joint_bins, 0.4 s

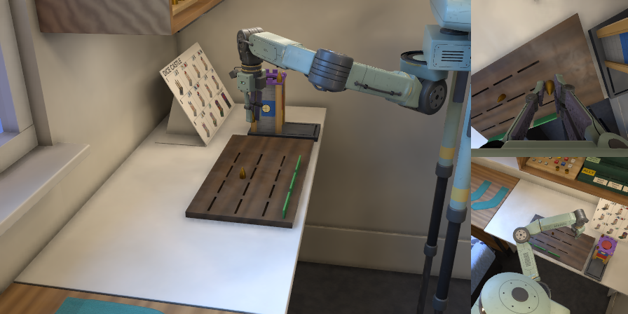R joints -49 110 87 99 70 90 -22, 729 -26 146, 0 0 -100, -47 -88 0, 17. Torso joints 618. Base. Camera 410 1566 770, 21 -88 -43, -98 -22 -3

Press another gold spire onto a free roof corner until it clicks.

161 142 114 99 115 151 59 0 129 128 128 128
